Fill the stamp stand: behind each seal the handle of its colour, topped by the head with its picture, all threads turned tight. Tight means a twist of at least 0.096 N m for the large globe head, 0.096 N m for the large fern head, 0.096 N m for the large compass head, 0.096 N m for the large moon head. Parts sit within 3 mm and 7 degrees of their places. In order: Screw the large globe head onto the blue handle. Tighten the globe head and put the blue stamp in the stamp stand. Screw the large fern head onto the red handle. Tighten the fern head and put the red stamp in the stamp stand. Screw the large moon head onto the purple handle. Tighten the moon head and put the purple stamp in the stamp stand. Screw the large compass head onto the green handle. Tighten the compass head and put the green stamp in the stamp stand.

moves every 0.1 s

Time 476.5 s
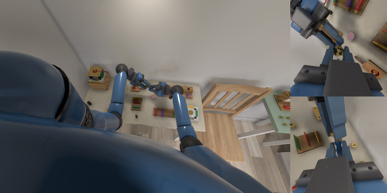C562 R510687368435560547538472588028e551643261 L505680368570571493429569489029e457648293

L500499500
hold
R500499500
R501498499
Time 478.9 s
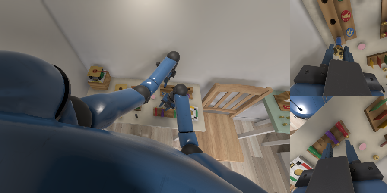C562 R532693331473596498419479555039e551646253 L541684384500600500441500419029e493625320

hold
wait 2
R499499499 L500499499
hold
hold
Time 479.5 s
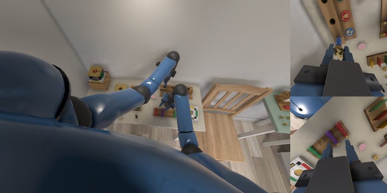C562 R531692331473596498419479555039e551646253 L541684383500600500441500419029e493625320

R500500500
L499499500
L499500500
L499502501
L500504501
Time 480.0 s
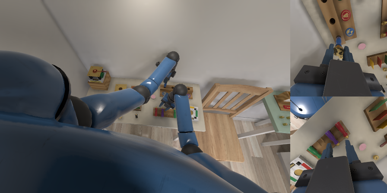C562 R532693331473596498419479555039e551646253 L541685384500600500441500419029e493625320

L500505500
L500505500501500499500
L500505500
L500505499
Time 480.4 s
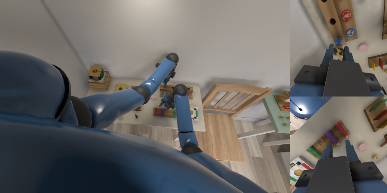C562 R532693331473596498419479555039e551646253 L541688384501600500441501419029e493625320

L500505499
L500505500
L500505500
L500505500
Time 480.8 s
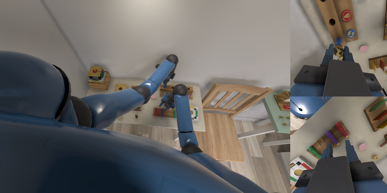C562 R532693331473596498419479555039e551646253 L541690384501600500441501419029e493625320

L500505500
L500504499
L500504499
L500504500
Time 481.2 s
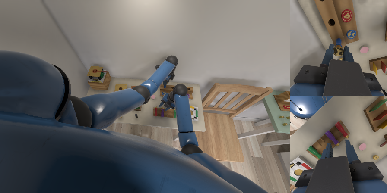C562 R532693331473596498419479555039e551646253 L541693384501600500441501419029e493625320

L500502500
hold
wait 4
L500500501
hold
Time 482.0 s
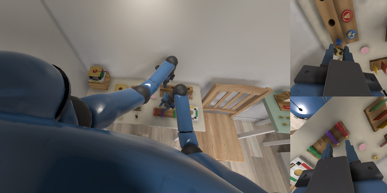C562 R532693331473596498419479555039e551646253 L541693384501600500441501419029e493625320

L501499500
hold
hold
L500499500500500500517
hold
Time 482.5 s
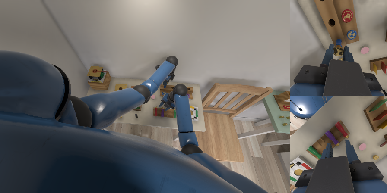C562 R532693331473596498419479555039e551646253 L542693384500600500441500419029e494624320

hold
hold
hold
hold
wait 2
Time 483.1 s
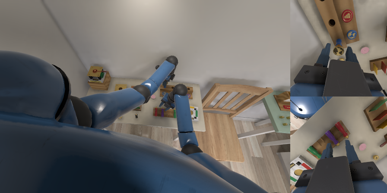C562 R532693331473596498419479555039e551646253 L542693384500600500441500419046e493625320

L500492500
L499483500500499501500
L496479499502496504500
L492480499503491508500
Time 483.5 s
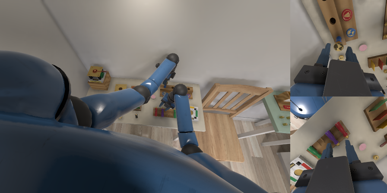C562 R532693331473596498419479555039e551646253 L541687384498600501443500418046e493625319

L484490499506482512500
R500500500 L476501499510472514500
R499502500501498499500 L472510500511466510500
R497504500502496497500 L471515502511463503500
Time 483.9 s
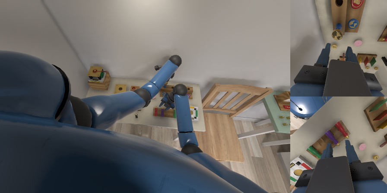C562 R531693332474596499419479554039e551646253 L531686384479597509478504403046e493628316

R493508500502493495500 L471519504509461496500
R490511501503490494500 L473520504507460490500
R488515502505486491500 L475518504505460486500
R486518501506483490500 L478514504504461484500
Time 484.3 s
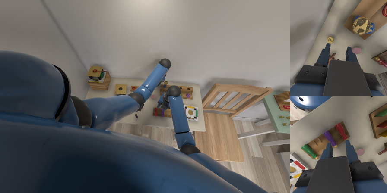C562 R528697332482598500411484543039e548646253 L521694385484598509531514406046e484634314

R486516501506483490500 L482508507503461485500
R488514501505485491500 L486504509501461487500
R491511501504488493500 L490502511499465491500
R494509501503491494500 L493504512498471495500
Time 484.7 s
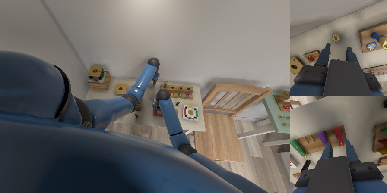C562 R522704333497600505402496517039e545646252 L513697390501600507584503445046e477636314

R496506501502494496500 L497513510498480498500
R497503501501496498500 L499522507499489499500
L499521502
L500514500500499500500
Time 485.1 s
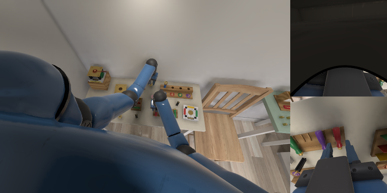C562 R521706333501600507401500511039e544646252 L512705393502600505593500463046e478633318

L500507499
L500502500
hold
hold
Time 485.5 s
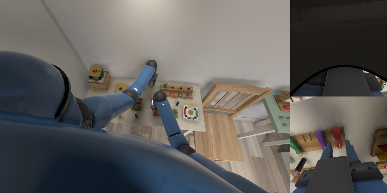C562 R521706333501600507401500511039e544646252 L512707393502600505593500464046e478633319

R500503500 L500503499
R500507500500501500500 L500506499
R499510500 L500509499
R499511500 L500511500
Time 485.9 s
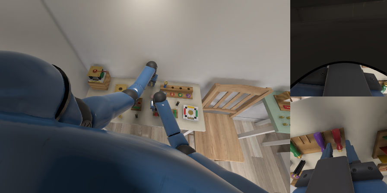C562 R521710333501600507401500512039e544646253 L512710392502600505593500464046e478632319

R500511500 L500510500
R500508500 L501507500
R500504500 L500504499
hold
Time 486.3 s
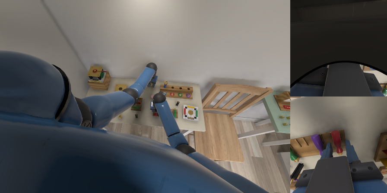C562 R521713333501600507401500512039e544646253 L512713392502600505593500464046e479631320

R500500499
R500500499500500500461 L500499500500500500479
hold
hold
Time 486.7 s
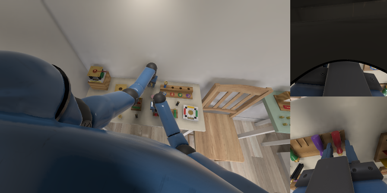C562 R521713333501600507401500512029e544646253 L512713392502600505593500464046e479631320

L500500500
hold
hold
hold
hold
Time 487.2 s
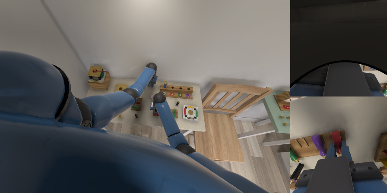C562 R521713333501600507401500512018e544646253 L512713392502600505593500464029e479631320

R500495500 L500491500
R500489500 L501481499500499499500
R500480500 L503474496499496496500
R501473501501500499500 L506471492498491491500
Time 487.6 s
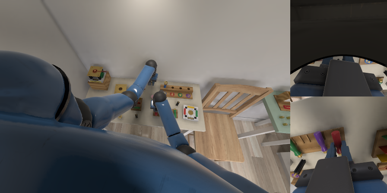C562 R521707333501600507401500512018e544646252 L513705391506600504595495468029e477634317

R506473503506498496500 L513476485495483482500
R512478506511496493500 L519484478492475475500
R519484509516494489500 L522485475488470472500
R525487512520492486500 L524481474485468473500
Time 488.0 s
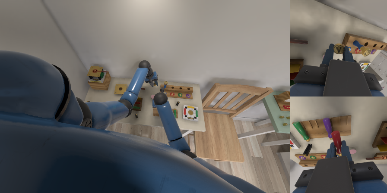C562 R528698336512596526401511505018e545648247 L521696382541591500591459509029e470641308

R529487512522491483500 L524476475483467478500
R530484512523490482500 L524473475480468485500
R532482511523490481500 L524473476478471493500
R534481511523490481500 L524475478477473501500
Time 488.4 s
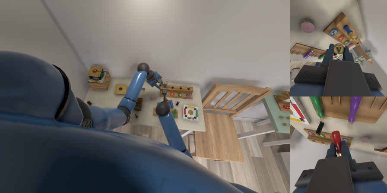C562 R541691342530575559407538499018e549650233 L532685371557582497567456560029e467645300

R537482511522492481500 L523477482476474507500
R538483510522494482500 L522478485474474509500
R535484508520494484500 L521480487472474510500
R531486506517493486500 L520481488470474509500
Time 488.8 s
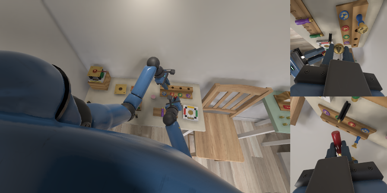C562 R555684345538548579419558504018e553651221 L540677365549586486543490590029e474642304

R526489504513494489500 L520479489467475508500
R520491503510496492500 L520478489464477506500
R513494502506497494500 L520480488464480505500
R507497501503498496500 L519484488468483505500
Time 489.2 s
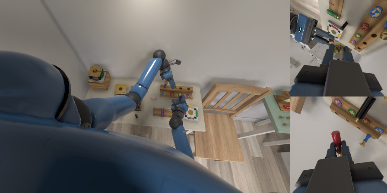C562 R565680346537529588427568508018e553651216 L550667359549575456506547588029e481634315

R503498500 L520495485476488504500
R501499499501500500500 L521506483486493502500
L516510486494497500500
L510510490498499500500
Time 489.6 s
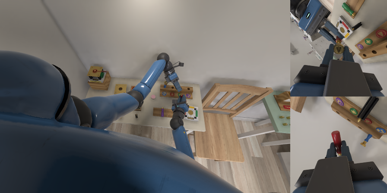C562 R565679346537528589428568508018e553651216 L558669353552567447497563577029e485632317

L505506495
hold
hold
hold
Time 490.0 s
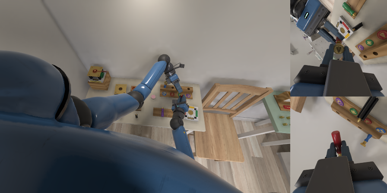C562 R565680346537528589428568508018e554651216 L559670352552567447497564577029e485632316

L500502497
L501504495500500499500
L502504496
L502502497
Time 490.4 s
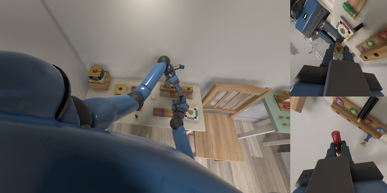C562 R565680346537528589428568508018e553651216 L559672351552567447497564577029e485633315

L503502497
L503503497502502498500
L501501497514516487500
L500499497527531476500
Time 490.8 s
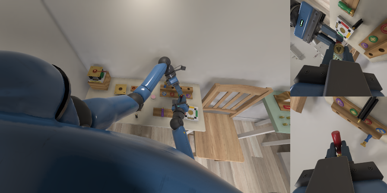C562 R565680346537528589428568508018e553651216 L560673350552568448518551584029e485633314

L500499496533537471500
L499500496534538470500
L499500497534539470500
L499501497533539470500
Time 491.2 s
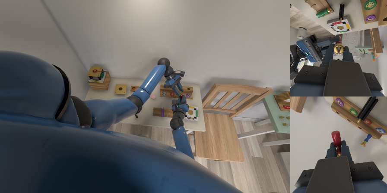C562 R565680346537528589428568508018e554651216 L560672349554569452569496572029e483636311

L498501497533539470500
L498501497534539470500
L498502498534539470500
L498502498533539470500
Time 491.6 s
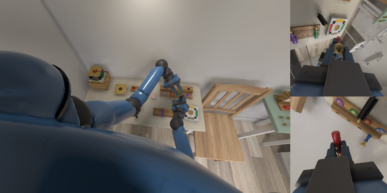C562 R565680346537528589428568508018e554651216 L559673349558567454578438508029e481638309

L498502499533539470500
L498503499534539470500
L498503500534539470500
L498502501534538471500
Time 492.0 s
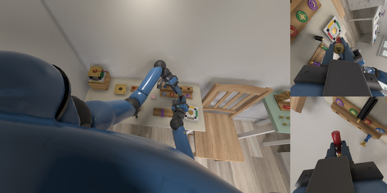C562 R565680346537528589428568508018e554651216 L558674349561563452518429432029e480638309

L499501501534538471500
L499501501534539471500
L500501502534539471500
L500501502534538470500
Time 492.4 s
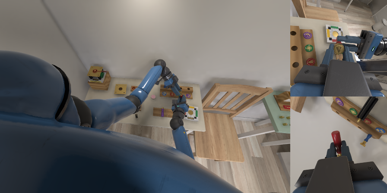C562 R565680346537528589428568508018e554651216 L558674350560561448449479417029e481636312

L500500502534538470500
L500499502534538471500
L500499502534538471500
L500498502531536472500
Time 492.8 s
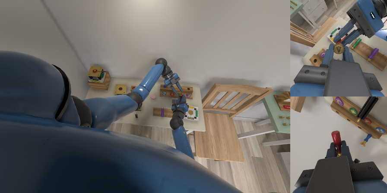C562 R565679347536528589428569508018e554651216 L559674351557561445418544464029e483633315

L500498502520522483500
L499499501507508494500
hold
hold
L500499500500500500500
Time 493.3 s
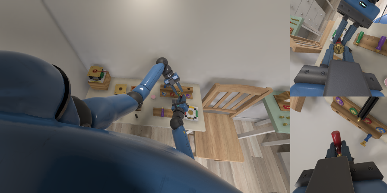C562 R565679347536528589428569508018e554651216 L559673351556562444419556481029e484633316

hold
hold
hold
L500499500
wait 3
L499499500500500500510
L499500500500500500508
hold
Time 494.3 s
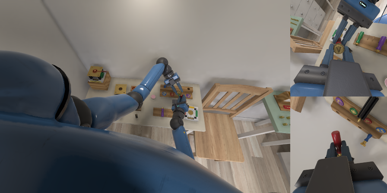C562 R565679346537528589428568508018e554651216 L559673351555562444419556481029e484633316

hold
L500499500
hold
hold
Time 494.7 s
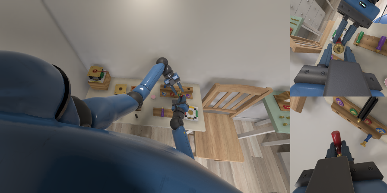C562 R565680346537528589428568508018e554651216 L559673351556562444419556481037e484633316

L499500500493491508500
L499499500481477520500
L499499499473469527500
L499500499470465529500
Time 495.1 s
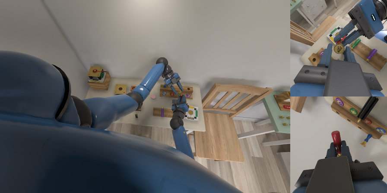C562 R565680346537528589428568508018e554651216 L559673351556563445419526447037e484633315

L500500498469463531500
L500499498468462532500
L500498498468462531500
L500499499468462531500
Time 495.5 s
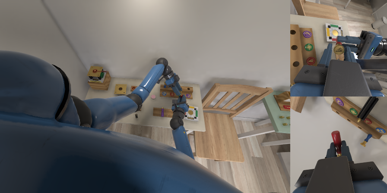C562 R565680346537528589428568508018e553651216 L559673350556564448465461415037e483634313

L500499499467461531500
L500499498467461530500
L500500498467461530500
L500499499467462530500
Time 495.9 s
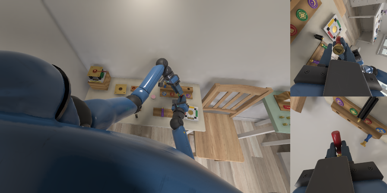C562 R565680346537528589428568508018e554651216 L559673349557565449538425446037e482635312

L500499500467462529500
L500499500466462529500
L500500500466462530500
L500500500466462530500
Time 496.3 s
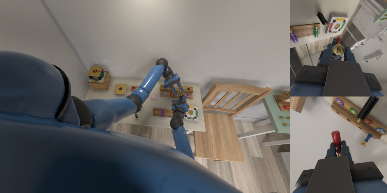C562 R565680346537528589428568508018e554651216 L559673350556565449581444519037e483635312

L500500500467462530500
L500500500467462530500
L500499499467461529500
L500499499467461529500
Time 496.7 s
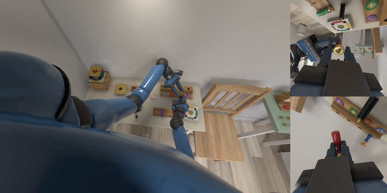C562 R565680346537528589428568508018e553651216 L559673349557565449563506577037e482635312

L500500500466462530500
L500500500466462530500
L500499500472468525488
L500500500485482513500
